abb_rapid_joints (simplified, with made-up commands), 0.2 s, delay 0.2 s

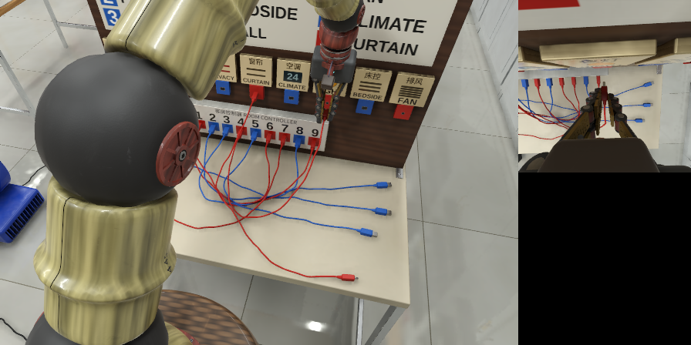R joints 18 30 24 74 2 45 -16, 703 -212 232, 11 -1 -99, -7 -100 0, 12. Torso joints 313. Camera -42 -175 820, 66 12 -74, 17 -99 -1
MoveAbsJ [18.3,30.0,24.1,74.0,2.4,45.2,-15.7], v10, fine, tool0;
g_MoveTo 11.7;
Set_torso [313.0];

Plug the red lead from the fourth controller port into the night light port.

MoveAbsJ [18.0,31.5,23.6,72.3,2.4,45.7,-15.4], v40, fine, tool0;
g_MoveTo 0.2;
